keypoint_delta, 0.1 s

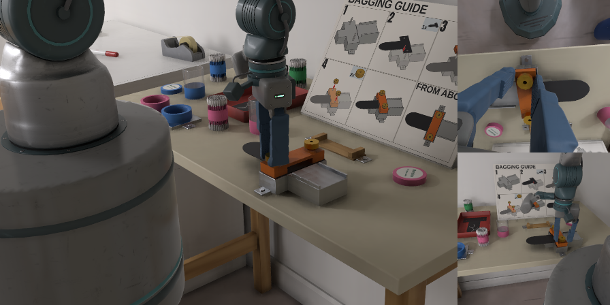R 49 449 1019, 0 100 0, -26 0 97, 35. Camera 514, -2 40 92, 100 6 0

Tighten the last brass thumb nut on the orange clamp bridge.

R493501496524500514475500486
